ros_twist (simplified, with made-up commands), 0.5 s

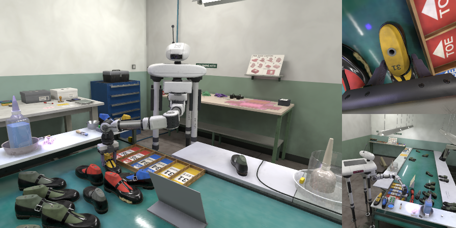R 585 -438 736, 1 0 -100, -55 83 0, 58. Base. Camera 1774 -180 1326, -97 8 -24, 8 100 2

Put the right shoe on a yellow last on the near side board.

twist: {linear: {x: -0.008, y: 0.090, z: 0.092}, angular: {x: 0.00, y: 0.00, z: 0.05}}
gripper: {position: 0.048}
cmd_vel: {linear: {x: 0.000, y: 0.000}, angular: {z: 0.000}}
